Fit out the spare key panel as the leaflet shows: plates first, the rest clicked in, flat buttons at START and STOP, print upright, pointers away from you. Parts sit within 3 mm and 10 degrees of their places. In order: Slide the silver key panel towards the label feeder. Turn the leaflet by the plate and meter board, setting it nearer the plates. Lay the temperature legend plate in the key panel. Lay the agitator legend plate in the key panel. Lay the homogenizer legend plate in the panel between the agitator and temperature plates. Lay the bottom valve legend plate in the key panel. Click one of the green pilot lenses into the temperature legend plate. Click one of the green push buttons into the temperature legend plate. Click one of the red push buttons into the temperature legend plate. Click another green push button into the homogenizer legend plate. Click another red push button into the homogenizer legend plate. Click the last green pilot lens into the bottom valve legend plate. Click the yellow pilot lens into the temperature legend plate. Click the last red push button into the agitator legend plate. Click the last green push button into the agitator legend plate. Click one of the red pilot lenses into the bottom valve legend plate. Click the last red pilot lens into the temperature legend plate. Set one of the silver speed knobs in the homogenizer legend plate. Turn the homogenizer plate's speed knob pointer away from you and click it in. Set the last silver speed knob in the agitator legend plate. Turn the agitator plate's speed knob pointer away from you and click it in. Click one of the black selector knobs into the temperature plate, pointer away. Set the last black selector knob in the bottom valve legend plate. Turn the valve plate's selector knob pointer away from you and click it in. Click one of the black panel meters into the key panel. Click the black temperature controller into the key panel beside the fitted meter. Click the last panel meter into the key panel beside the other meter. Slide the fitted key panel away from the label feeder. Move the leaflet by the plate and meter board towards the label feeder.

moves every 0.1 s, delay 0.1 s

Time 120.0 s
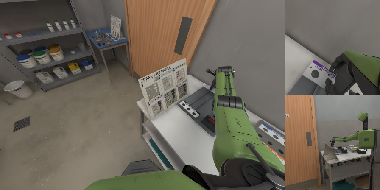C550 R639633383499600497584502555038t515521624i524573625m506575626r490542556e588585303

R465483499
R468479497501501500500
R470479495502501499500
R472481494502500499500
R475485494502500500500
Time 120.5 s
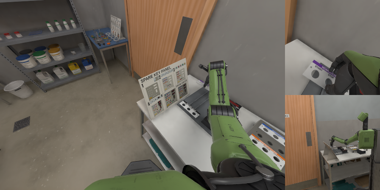C550 R624625381500600498584501554038t515521624i524573625m506575626r490542556e586593299

R479488495
R488493497
R496498499500500500500
hold
hold
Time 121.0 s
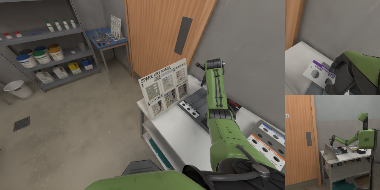C550 R617621379500600500584500554038t515521624i524573625m506575626r490542556e586597297

hold
hold
R499499501
hold
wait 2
B500500498
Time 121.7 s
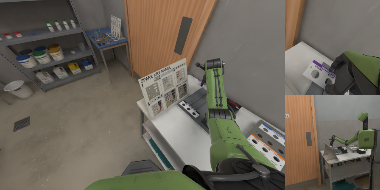C550 R617620380500600500584500554038t515521624i524573625m506575626r490542556e585597297

B500500492
B500500482
B500500471
R501499499 B500500462
R501499499 B500500454
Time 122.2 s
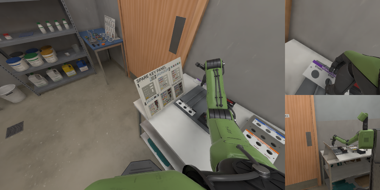C550 R617620380500600500584500554038t515521624i524573625m506575626r490542556e585597298

R501500499 B500500446
B500500438
B500500432
B500500427
R500499500 B500500423
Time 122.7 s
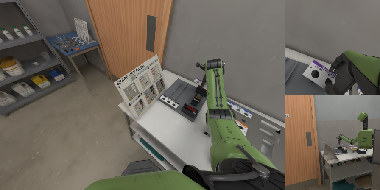C550 R617621379500600500584500554038t515521624i524573625m506575626r490542556e584597299

B500500420
R500499499 B500500417
B500500416
B500500416
B500500418
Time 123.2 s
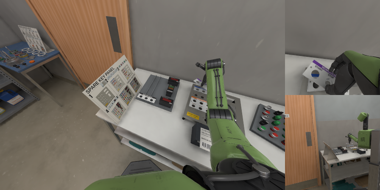C550 R617620379500600500584500554038t515521624i524573625m506575626r490542556e583597299

R500500500 B500500420
B500500423
B500500428
B500500435
B500500442
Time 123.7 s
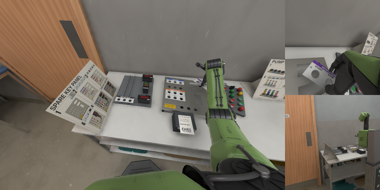C550 R617621380500600500584500554038t515521624i524573625m506575626r490542556e586597297

R499499500 B500500449
B500500457
R499500500 B500500466
R498500500 B500500475
B500500485
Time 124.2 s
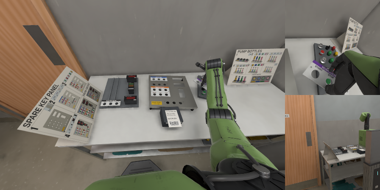C550 R617620380500600500584500554038t515521624i524573625m506575626r490542556e585597298

hold
R499500500
hold
hold
R500499500
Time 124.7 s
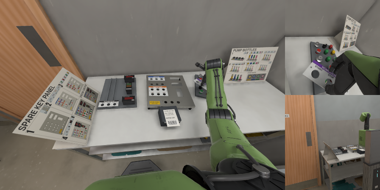C550 R617621380500600500584500554038t515521624i524573625m506575626r490542556e586597297

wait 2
R498500501500499500500
R488499504500496500500
R475499508500492500500
R461501511499487501500
R452505513499484501500
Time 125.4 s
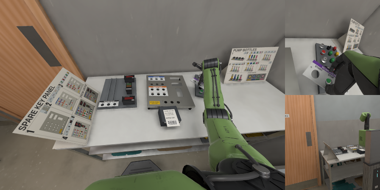C550 R607621383499600499578501563038t515521624i524573625m506575626r490542556e581599298

R446505515500482501500
R445505515500481501500
R445503515500481501500
R444502516500481501500
R444501516500482501500
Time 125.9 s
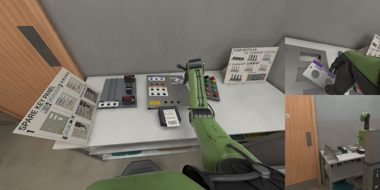C550 R582623389499600499555502583038t515521624i524573625m506575626r490542556e570603301

R444502516501482501500
R444503515501482501500
R444504514501482500500
R444506512501482500500
R446508510501483500500
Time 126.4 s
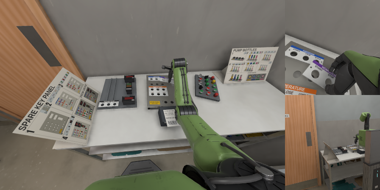C550 R550625398498600499521501598038t515521624i524573625m506575626r490542556e551603306

R452510507501485500500
R460512505501488500500
R471515503501492500500
R482516502501495500500
R491511501
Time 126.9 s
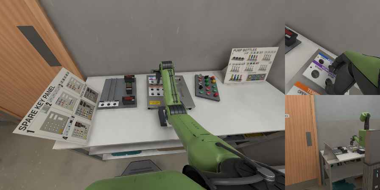C550 R533631400498600500503500600038t515521624i524573625m506575626r490542556e542603307

hold
R499500499500500500500
hold
R500500500
R502501501
